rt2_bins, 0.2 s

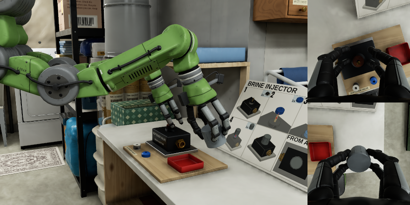R 554 -373 174, 35 -13 -93, 2 -99 14, 35, tips 18 -26 146, 18 25 146, -18 25 146, -18 -25 146. L 618 -35 119, 41 -13 -90, -29 -96 1, 42, tips 18 29 147, 18 -29 147, -18 -29 147, -18 29 147. Base. Camera 108 -1000 403, 40 90 -19, 91 -40 -1

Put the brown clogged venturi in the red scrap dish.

0 128 128 128 128 128 128 215 128 128 128 128 128 127 128 128 128 128 128 127 128 128 125 128 128 128 170 128 128 128 128 128 128 128 128 128 128 128 128 128 128 128
